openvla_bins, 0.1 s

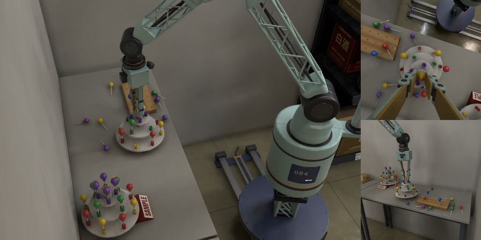R -183 -50 1799, -1 72 69, 44 62 -64, 26. Base. Camera 1397, 0 -72 -69

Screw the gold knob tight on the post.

128 128 128 128 128 128 52 128 128 128
